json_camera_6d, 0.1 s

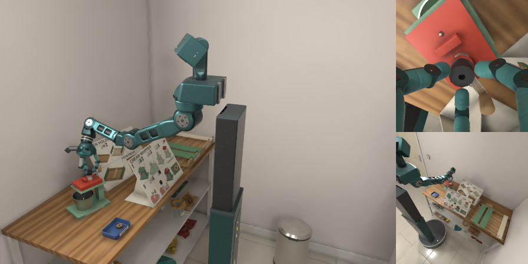R -586 200 1614, -3 93 37, 29 -35 89, 33, tips 0 -24 151, 22 13 152, -21 12 152. Base. Camera 1861, 2 -93 -37
{"arm": {"position": [-0.586, 0.200, 1.614], "rotation": [-0.955, -0.134, 0.263, 0.294, -0.349, 0.890], "gripper": 0.033, "thumb": [0.000, -0.024, 0.151], "index": [0.022, 0.013, 0.152], "middle": [-0.021, 0.012, 0.152]}, "base": [0.000, 0.000, 0.000]}

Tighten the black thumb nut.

{"arm": {"position": [-0.583, 0.185, 1.605], "rotation": [-0.950, -0.154, 0.273, 0.310, -0.339, 0.888], "gripper": 0.047, "thumb": [0.000, -0.033, 0.152], "index": [0.029, 0.017, 0.153], "middle": [-0.029, 0.017, 0.152]}, "base": [0.000, 0.000, 0.000]}
